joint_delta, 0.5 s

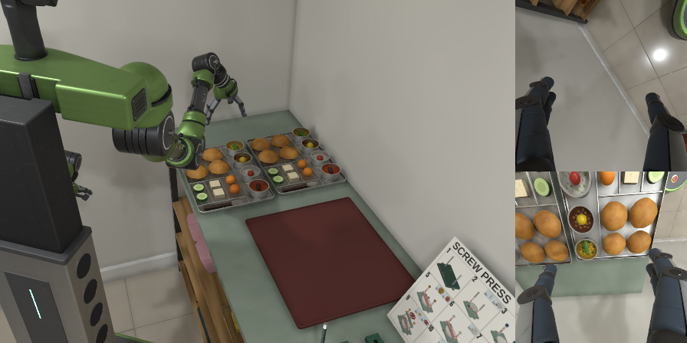R joints -6 42 82 -32 -97 -132, 717 -208 1057, 4 3 -100, -60 80 0, 126, tips 0 -75 145, 12 74 147, -12 74 146. L joints 9 -9 101 -10 -108 -14, 414 294 734, 37 7 -93, -93 11 -36, 126, tips 0 75 145, 12 -74 147, -12 -74 147. Torso joints 631. Base. Camera -820 -727 2002, 78 20 -59, 26 -96 3

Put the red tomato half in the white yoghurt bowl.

done
